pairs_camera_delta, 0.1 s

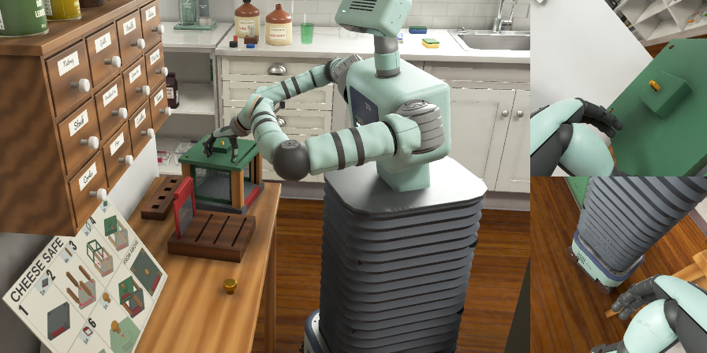R 44 -105 2056, 3 68 73, 34 68 -65, 43, tips 13 12 105, 18 67 105, 4 67 106. L -126 -60 1565, -12 86 50, 93 28 -24, 61, tips 13 -3 104, 18 -77 106, 4 -77 105. Base. Camera 1583, 0 -89 -45

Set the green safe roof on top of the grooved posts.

R: position x=+0 y=+1 z=+1 grip=+1 thumb thumb_x=+0 thumb_y=-1 thumb_z=+0 | L: position x=+0 y=+7 z=+4 rotation rx=-0.1 ry=+0.0 rz=+0.0 grip=+1 thumb thumb_x=+0 thumb_y=+1 thumb_z=+0 index index_x=+0 index_y=+0 index_z=+0 middle middle_x=+0 middle_y=+0 middle_z=+0
